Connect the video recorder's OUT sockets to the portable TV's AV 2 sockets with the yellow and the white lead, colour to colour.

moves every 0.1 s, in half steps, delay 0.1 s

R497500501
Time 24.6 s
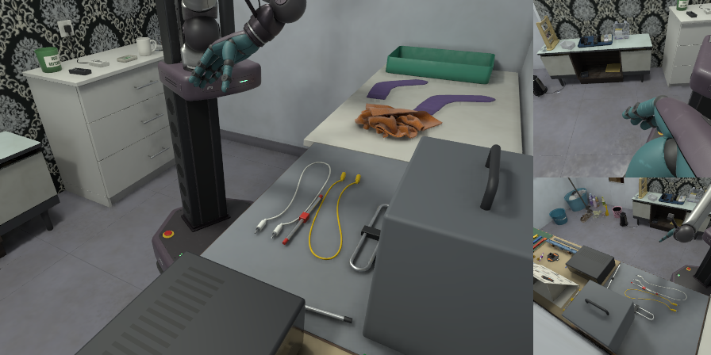C531 R466560457458577453431506572096t515488623i521606624m504606625r487607622l472604602e457475516

B501498501
B505491504
B511482508
R497500497 B517473512
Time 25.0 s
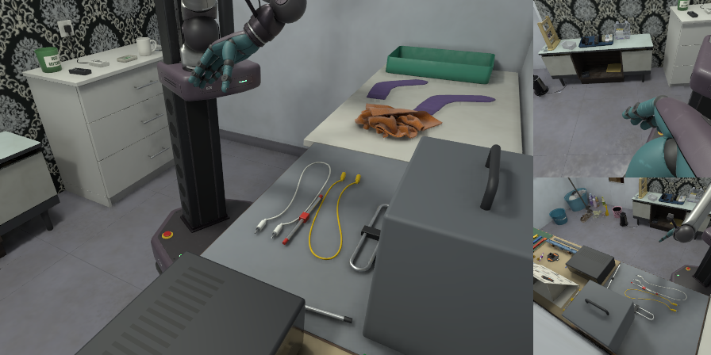C531 R466560455458577452430506571096t515488623i521606624m504606625r487607622l472604602e456475513

B522465515
B526458518
B530452520
B533448523
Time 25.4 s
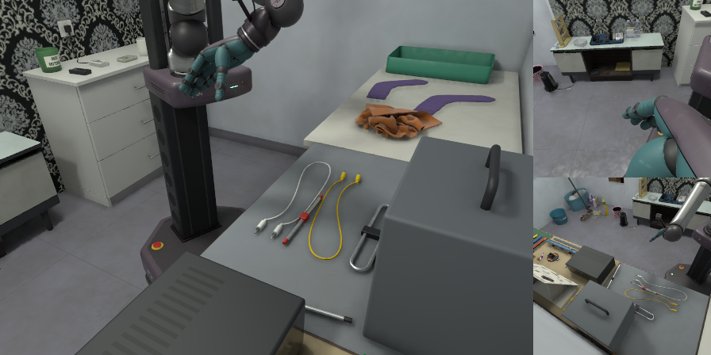C531 R463560437461577450426506567096t515488623i521606624m504606625r487607622l472604602e450475496

B536444524
B537442525
B537442526
B536443526
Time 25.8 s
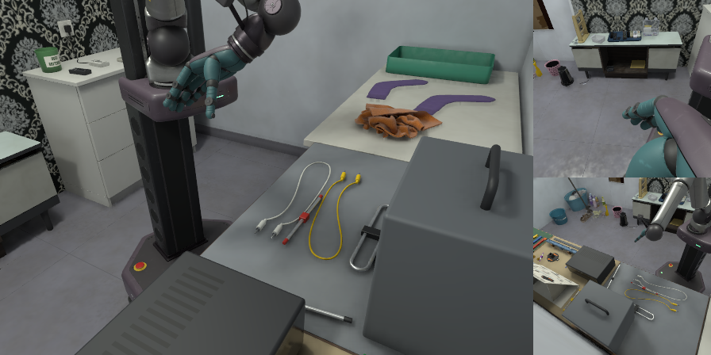C531 R461560413465577448421506561096t515488623i521606624m504606625r487607622l472604602e444475470

B535445524
B533448522
B530452521
B526458519
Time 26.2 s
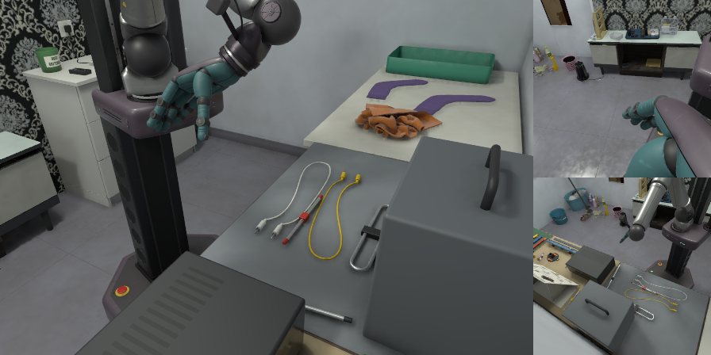C531 R461560390468578445417505556096t515488623i521606624m504606625r487607622l472604602e440475447

B522466515
B517474511
B511482508
B505490505
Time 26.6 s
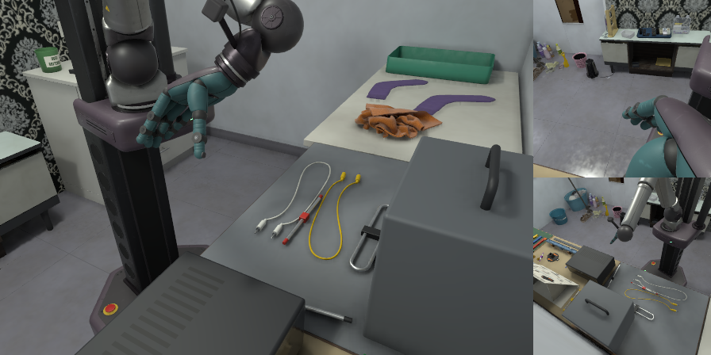C531 R461561378470578444415505553096t515488623i521606624m504606625r487607622l472604602e438475434

hold
hold
hold
hold
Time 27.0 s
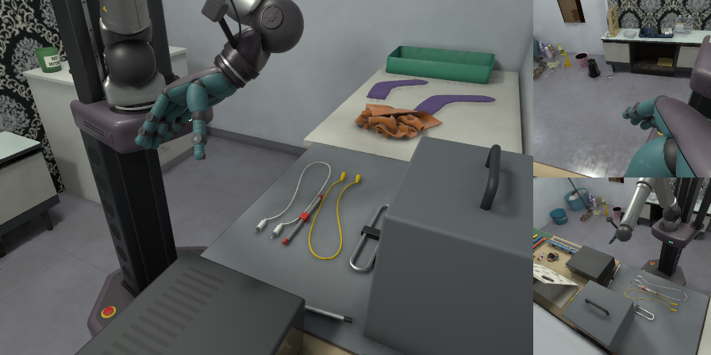C531 R461560378470577444415506553096t515488623i521606624m504606625r487607622l472604602e438475434

hold
hold
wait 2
Ri499500500m500491500r500498500
Ri497500500m500470494r500475500l501490505
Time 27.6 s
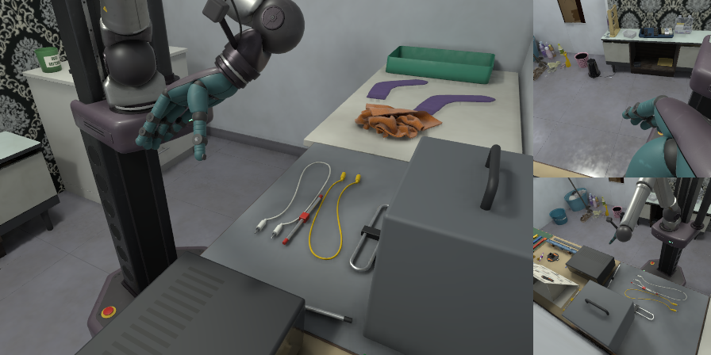C531 R461560378470577444415506553096t515488623i521606624m504606625r487607622l472604602e438475433

Ri495500500m501448474r501445484l504460505
Ri495500500m502450454r502442458l507438483
Rm502471458r502464448l506449456
Rr501489463l503477457
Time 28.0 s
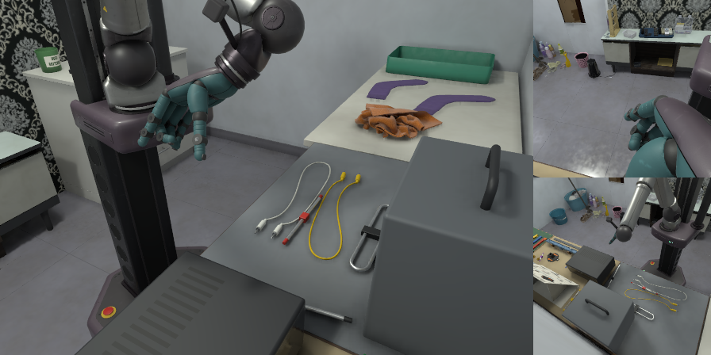C531 R461560378470577444415506553073t515488623i516605624m505547589r489544592l477548597e438475433

Rr501499485l500498475
Rm500500498r501500496l500501494
Rl501500498
R499500502t500508502i500486502r500500499l500501498
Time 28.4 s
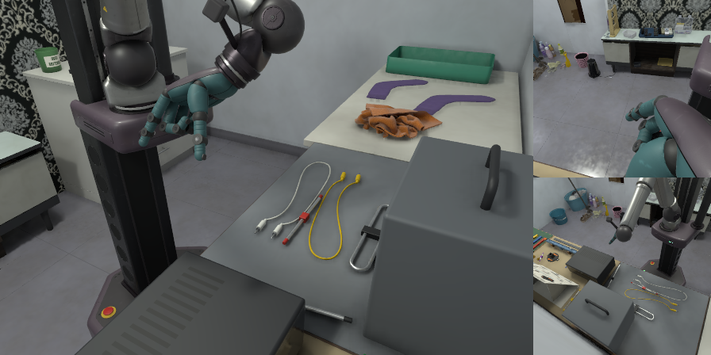C531 R461560378470577444415506553072t515488623i515605624m506543575r490541567l479538562e438475433

R503502505500504500500t500512501i500483498
R511506512499510497500t500512501i500485496
R521512521497520495500t500510498i501487484
R532518531498530493500t500509493i501489485
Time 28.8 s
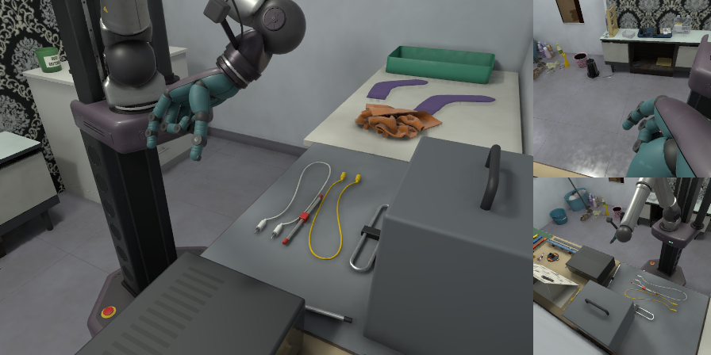C531 R462561379469577445417506555050t515500625i515586621m506544575r490540566l478539560e440476432

R542524539497540491500t500512485i501490489
R551530545497546491500t500511485i501490497
R553532550495550488500t501511489i502488500
R557534553495552488500t501511495i501489500
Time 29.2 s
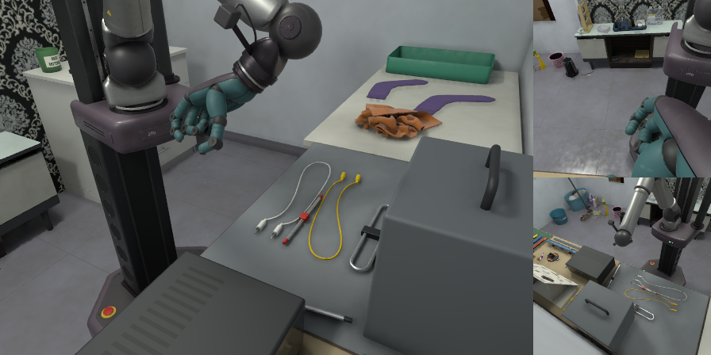C531 R469565385462578450430511571027t516515609i517571608m506544575r490540566l478539560e445480428

R557534553495552488500t501510498i500495500
R557532552495554488500t501510500i500497500
R555532551495554488500t501507500
R555532551495554488500t500501500i500498499
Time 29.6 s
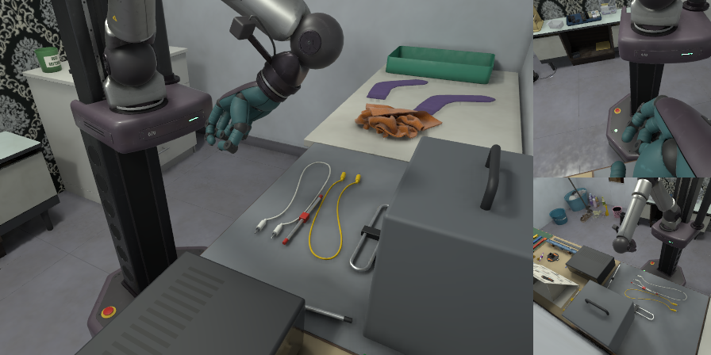C531 R478570393454579460454517587011t517528607i518564608m506543574r490540566l478539560e450484425

R555534551495552488500t500498499i501495498m500500499r500500499l501500498
R555534551497552489500t500502500i500499500m500500499r500499500l501500499
R555534551495552488500t500502499i500497499r500500499
R555532553495552488500t500501500i499502501m500500501r500500501l500500501
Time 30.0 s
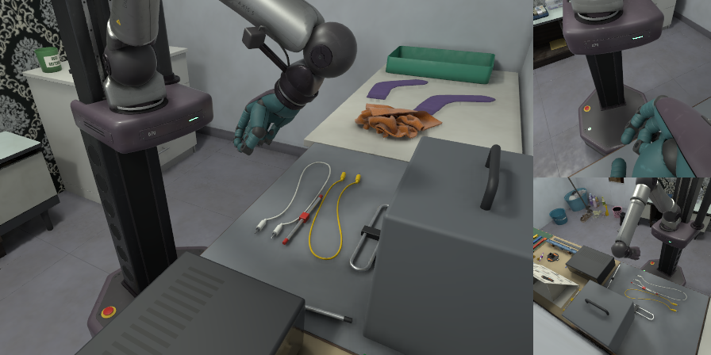C531 R486576402449581472481521596008t517529607i518561607m506543574r490540566l479539559e453487424

R555532553496552486500i500501500
R553532550496552486500t500502500
R553532550496552486500t500502500
R553532550495554488500
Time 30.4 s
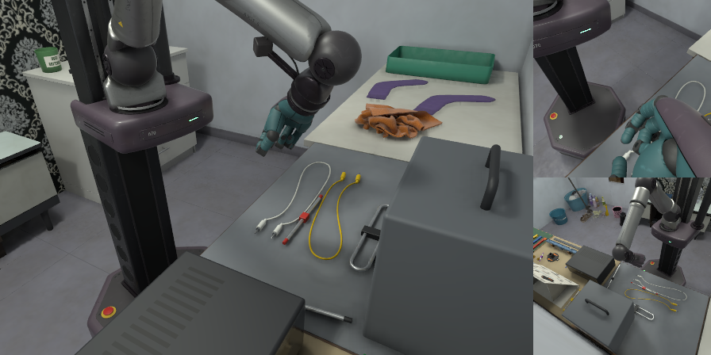C531 R495581410448584484509524597007t517531606i518562608m506543574r490540566l479539560e455488423

R553532552497554489500
R553534552497554489500
R551532552496552486500
R551532552496552486500
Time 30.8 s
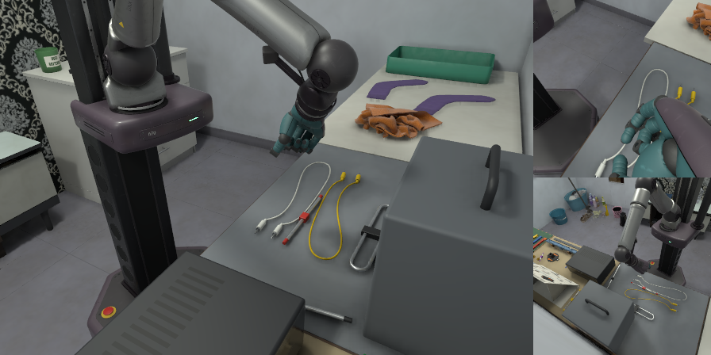C531 R504587418450587497538525589006t517532606i518562607m506543574r490540566l479539560e455488424

R551532552496552486500
R551532552495552488500
R551532550495552488500
R551532550495554488500
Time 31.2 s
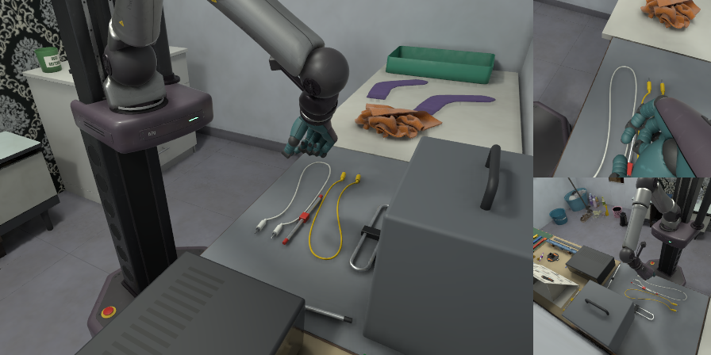C531 R513592427457590508562524575006t517532606i518562607m506543574r490540566l479539560e455487425

R551532552495554488500
R551532552495554488500
R550532554495552488500
R550532554493552487500
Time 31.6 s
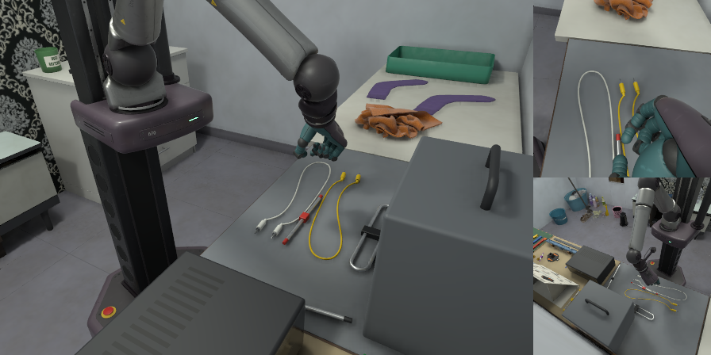C531 R522597435465592517582521553006t517532606i518562607m506543574r490540566l479539560e456485428

R550532554494552486500
R550532554494552486500
R548532553496552486500
R548534553495554488500
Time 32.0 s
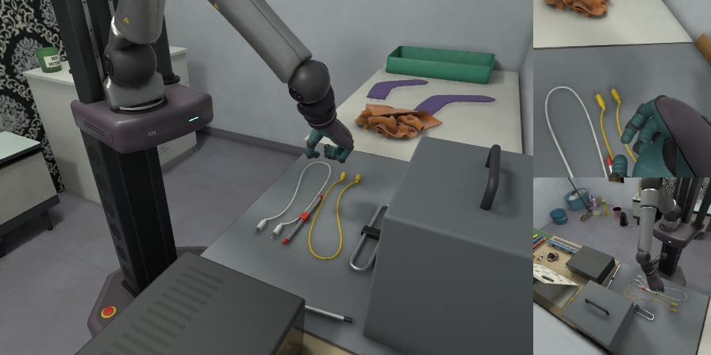C531 R531603443477595522595516528006t517532606i518562607m506543574r490540566l479539560e458485430

R550534554495554488500
R552534554495554488500
R552536556495552488500
R553540559495552488500
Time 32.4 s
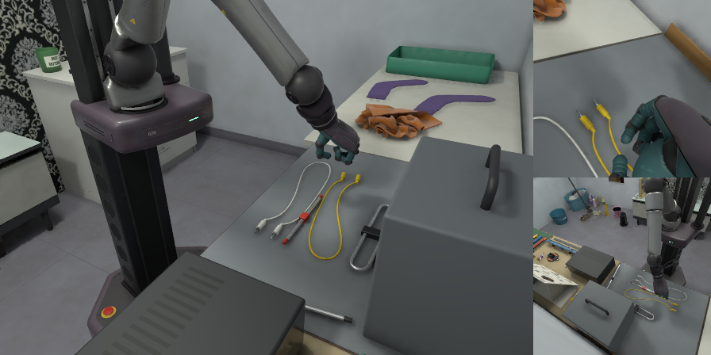C531 R540608452490596525599511499006t517532606i518562607m506543574r490540566l479539560e464487434

R556544562493552487500
R556544562493552487500
R553544559495548490500e570544537
R545538550495542490500e563544534
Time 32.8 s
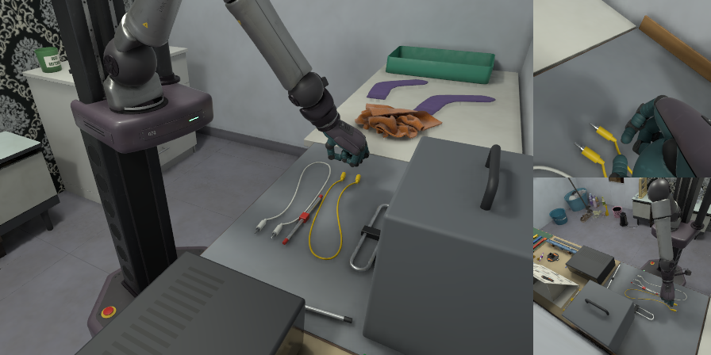C531 R549615461502597523596505472006t517532606i518562607m506543574r490540566l479539560e475492439

R532530537496532492500
R521520526497522495500
hold
hold
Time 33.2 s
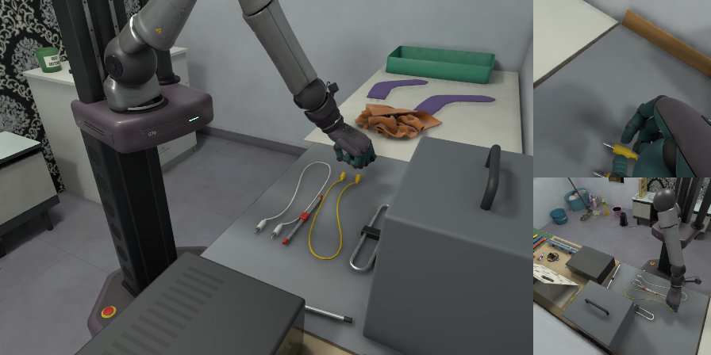C531 R555620467509597521590501456006t517532606i518562607m506543574r490540566l479539560e481497443

hold
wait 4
R497496501
hold
hold
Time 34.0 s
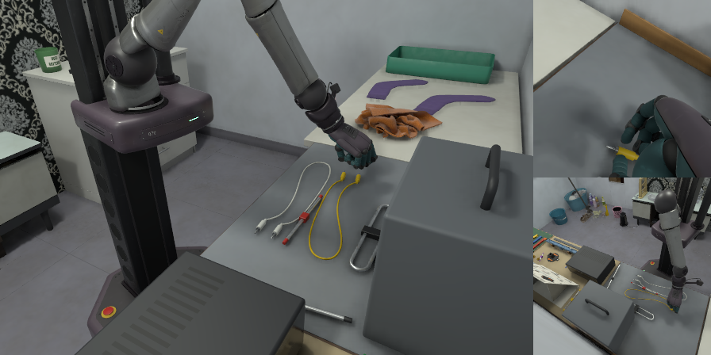C531 R556620467510597520589501455006t517532606i518562607m506543574r490540566l479539560e481497444

hold
R497502495500498500500
R497506489501494498500
R501516477501490498500
R502524467501486498500
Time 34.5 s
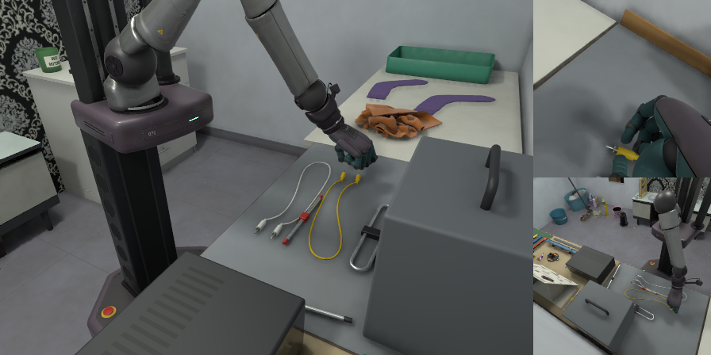C531 R556621466510597521590500457006t517532606i518562607m506543574r490540566l479539560e481498441

R502532467500484500500
R501534469500486500500
R500532479498490499500
R502526488
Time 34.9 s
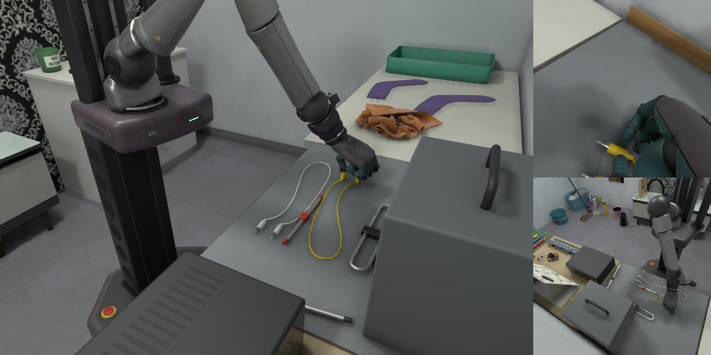C531 R556626461508597521593500464006t517532606i518562607m506543574r490540566l479539560e482503435

R504520493
R508514496
R510510495
R509512497
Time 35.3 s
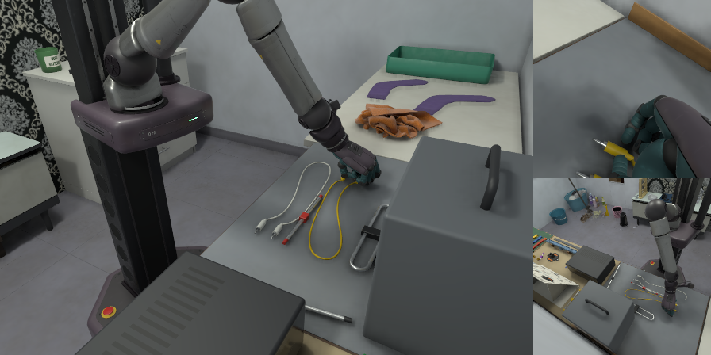C531 R558628460508597521594500465006t518532606i518562607m506543574r490540566l479539560e483505434

R508512496
R507512498
R503510499
R498508499501500498500t500498501
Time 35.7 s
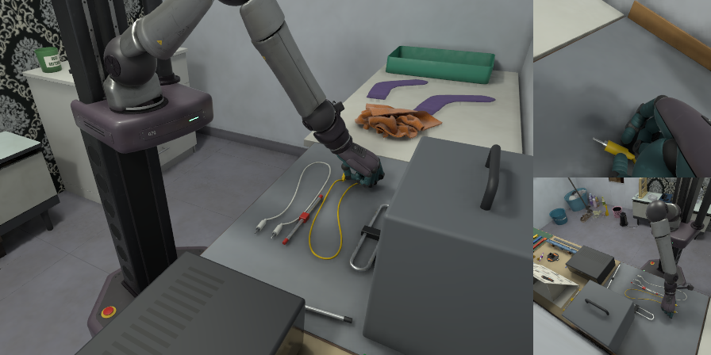C531 R559630459507598521594501465005t517532606i518562607m506543574r490540566l479539560e484507434

R498500499t500499501
R498500499
hold
hold
Rt499505500i500496500
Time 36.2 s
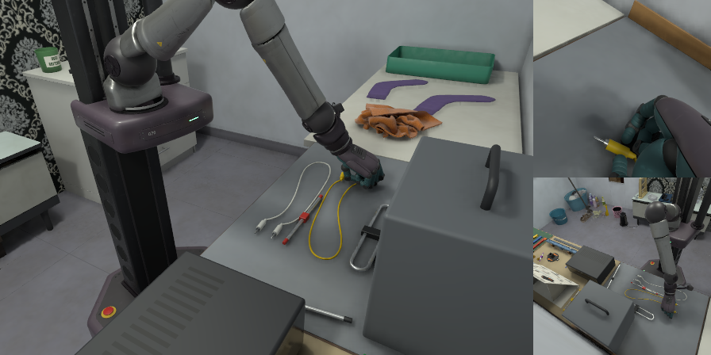C531 R559630459508597521594500465006t518532606i518562607m506543574r490540566l479539560e484507433

Rt500505500
Ri501495500
Rt500498500i500499500
Rt500502498i500497498m500500499r500500498l500500499
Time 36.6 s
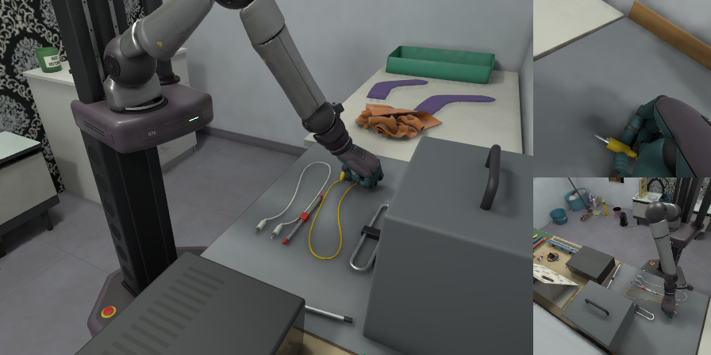C531 R559630459508597521594500465001t518535606i519558608m506543574r490540566l479539560e484507433

Rt501506496i501493496m500500497r500500497l500500497
Rt501510495i502491495r500500497l501500497
Rt501508496m500500497r500500497
Rt501509496i502491496m500500497r500500497l501501498
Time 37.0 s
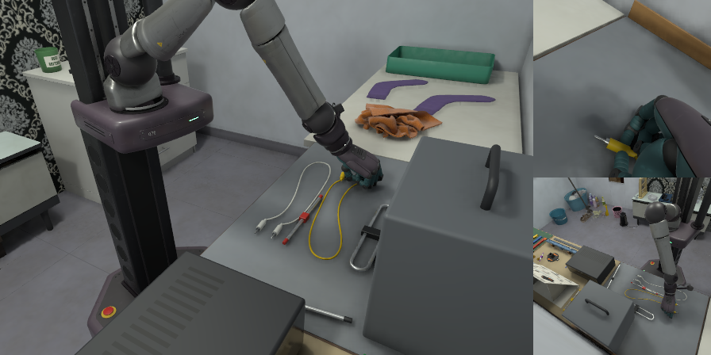C531 R559630459508597521594500465000t518536605i519557607m506543571r490540563l479539557e484508433

Rt501506498i501494498m500500497r500500497l500500498
Rt500503499i500497499m500500497r500500497l500500498
Rm500500497r500500497l500500498
Rm500500497l500501498
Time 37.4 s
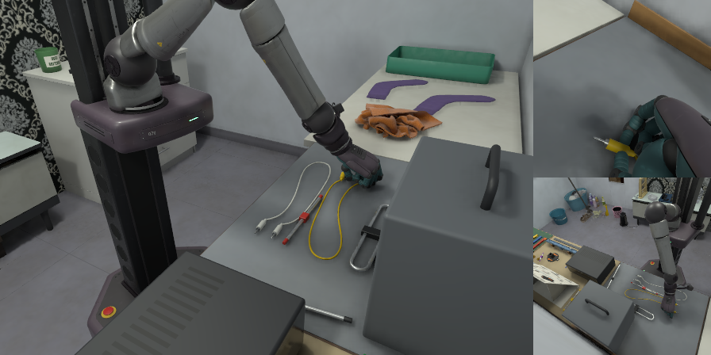C531 R559630459508597521594500465000t517535605i519557607m506543567r490540559l479540554e484508433

Ri501496498m500500497r500501498l500501498
Rt501505498i501495498m500500497l500501498
R498494499m500501498r499501498
R497484501t501504499i500496498
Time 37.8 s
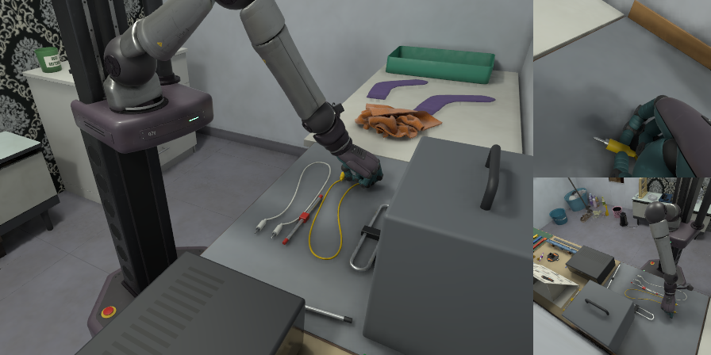C531 R559630459508597521594500465000t518535605i519557607m506544564r490541557l478541552e484507433

R495462494502502501500m500501499r500501499l500501499
R493438483506508502500r500502499
R486426464513516504500
R480434443520526509500
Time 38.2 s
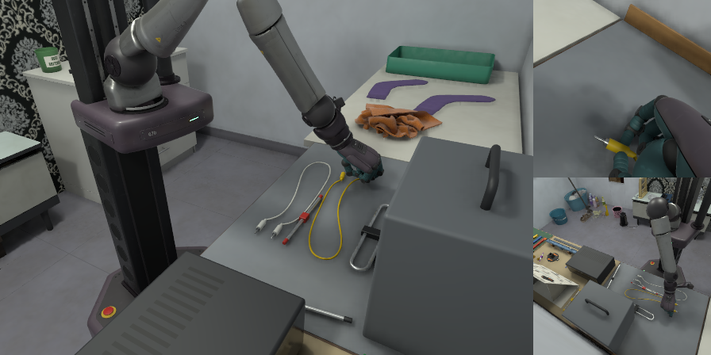C531 R559623457508597523592502462001t518535606i519557607m506545563r490543556l478542551e481501436

R475448427526534510500
R471460418530538512500
R469464413532540512500
R467466410532540512500
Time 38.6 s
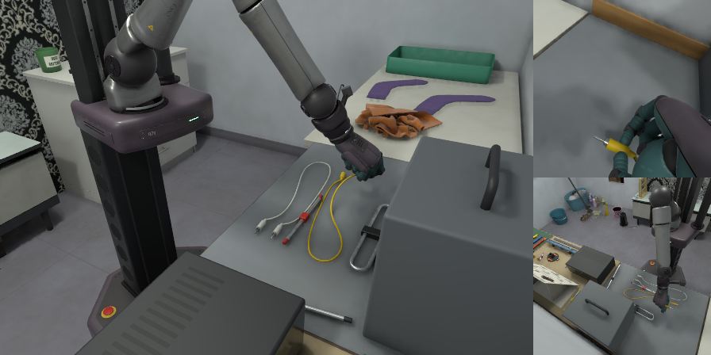C531 R554616446508593536583514446001t518535606i519557607m506545563r490543556l478542551e475493440

R467470410532540512500
R465474411532540512500
R461480410532542512500e506492527
R457484409531542514500e507500513
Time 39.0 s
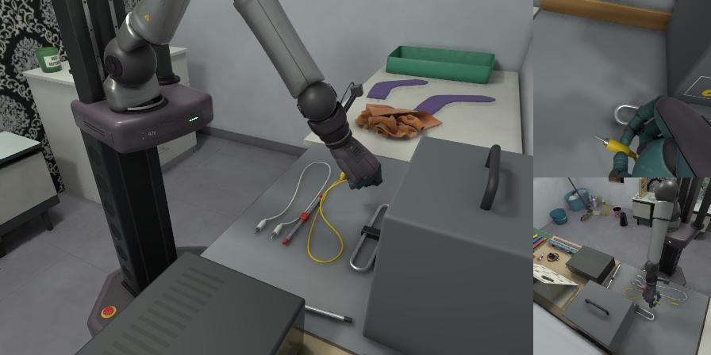C531 R549612433512586550569529433001t518535606i519557607m506545563r490543556l478542551e475489445

R455490408531540514500e506506500
R454494408531540514500e505512485
R450498407532540512500e504516474
R448502406532540512500
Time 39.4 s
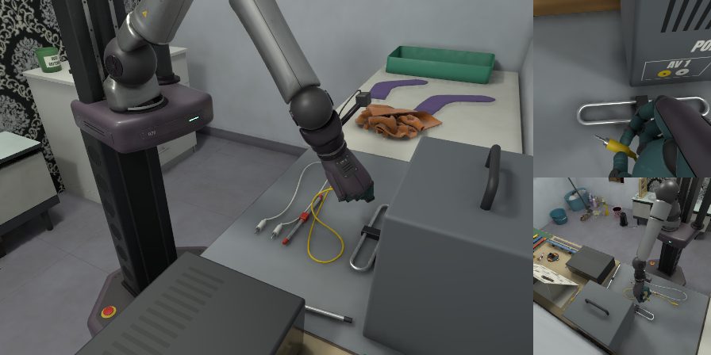C531 R543611419518578560550546427001t518535606i519557607m506545563r490543556l478542551e475490444

R446506405532540512500
R446510405531540514500
R443512407531542514500
R443512407532542512500
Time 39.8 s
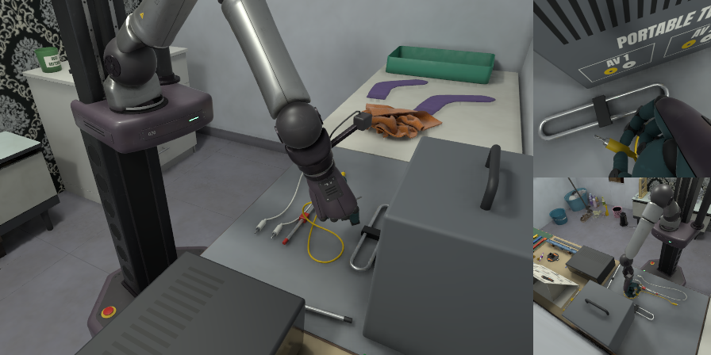C531 R535612405527568568531561427001t518535606i519557607m506545563r490543556l478542551e476494438

R441512406532540512500
R441512406532540512500
R444514411530538512500
R450512419528536511500e499542451
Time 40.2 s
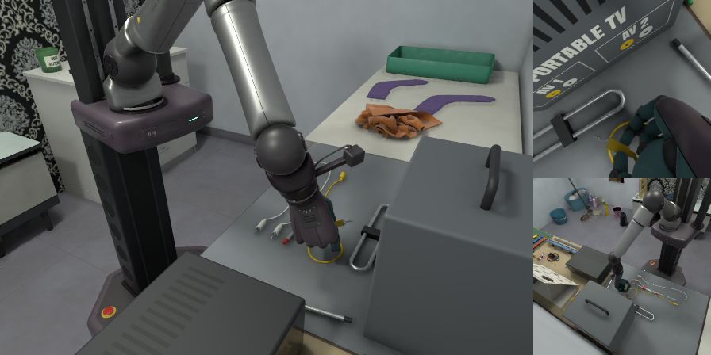C531 R527613391538558572511574434001t518535606i519557607m506545563r490543556l478542551e475500429

R458510434522530509500
R469506452517522507500
R480504471
R488500484506506502500
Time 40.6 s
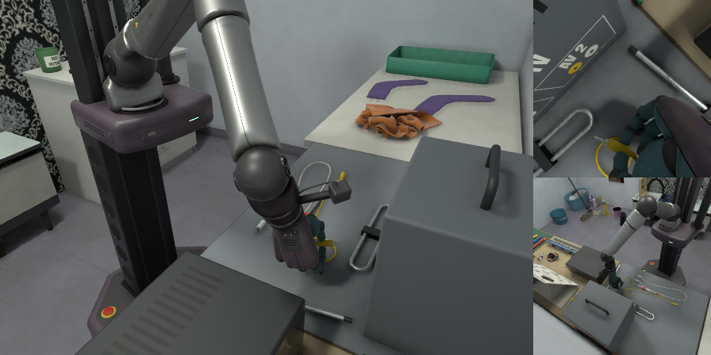C531 R522615382546552572499581442001t518535606i519557607m506545563r490543556l478542551e475505423

R494500494
hold
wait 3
R501500498502504501500
R504500495504506501500
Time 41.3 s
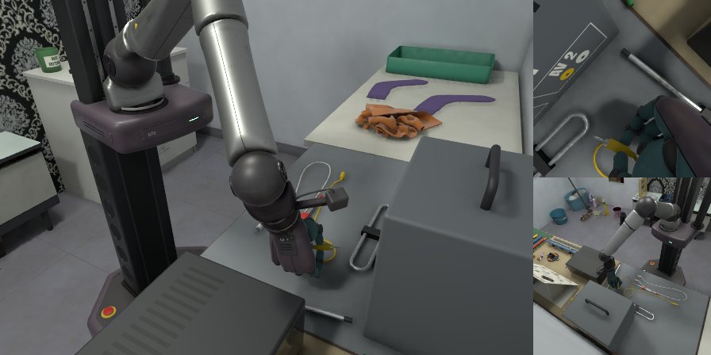C531 R521615381547551572498582443001t518535606i519557607m506545563r490543556l478542551e474505422

R509502490508512502500
R515504486513516504500
R521506481517522507500
R524508478520526509500
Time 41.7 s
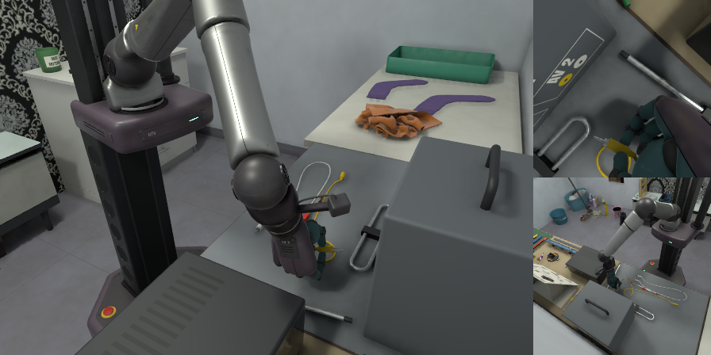C531 R523615380550549571493584447001t518535606i519557607m506545563r490543556l478542551e475508421

R526510477520528509500
R527510475523528507500
R531510474521526507500
R534508473517522505500
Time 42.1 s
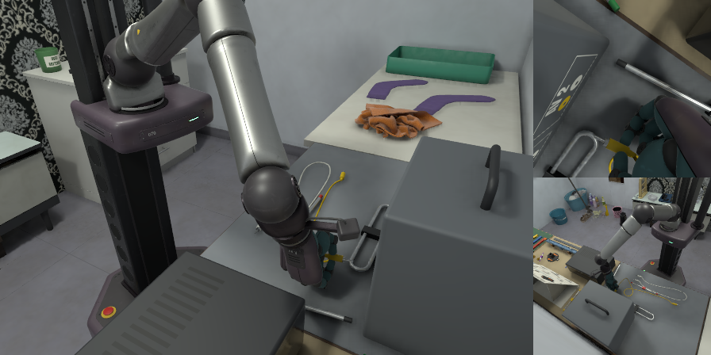C531 R528617376558543569482589459001t518535606i519557607m506545563r490543556l478542551e477514418

R532506477511516504500
R527504481
hold
hold
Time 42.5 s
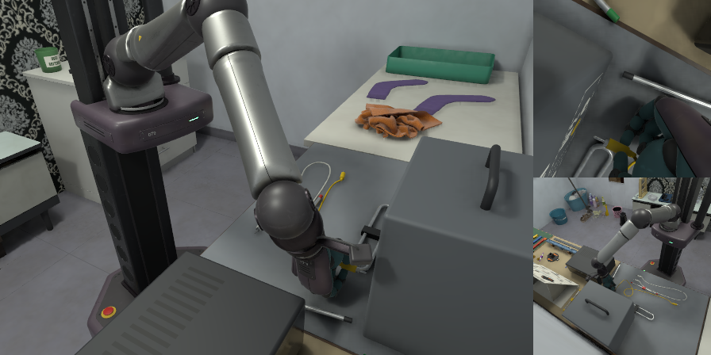C531 R533618372563540566477591466001t518535606i519557607m506545563r490543556l478542551e478519416

R503500499
hold
hold
hold
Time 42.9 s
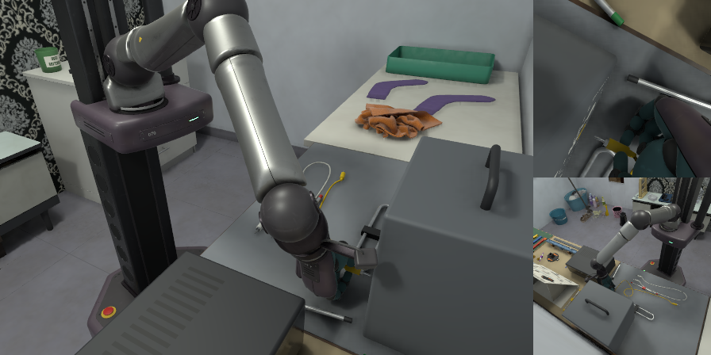C531 R534618371563540566477591466001t518535606i519557607m506545563r490543556l478542551e478520416

R503498499
R507496498499500502500
R513496493
R517498493
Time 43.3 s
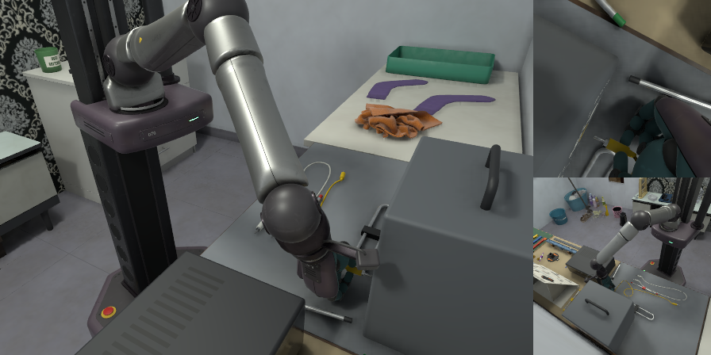C531 R535618371563541566477591466001t518535606i519557607m506545563r490543556l478542551e478521416

R518498491
R518498491
R513498492
R511498493
